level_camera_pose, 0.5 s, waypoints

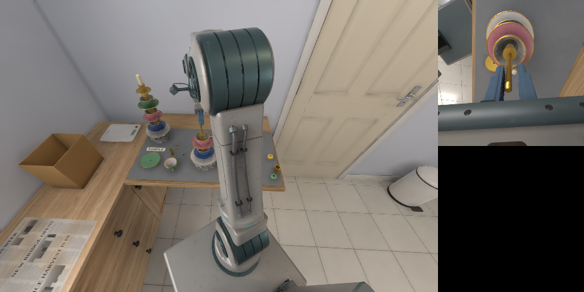R -77 429 540, -1 100 0, -20 0 98, 17. Base. Head -31 48. Camera 1554, 0 74 67, 100 0 0
R481607385499600500480500598017 B500500500 E500500

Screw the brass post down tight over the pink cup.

R480607385499600500401499515017 B500500501 E501500
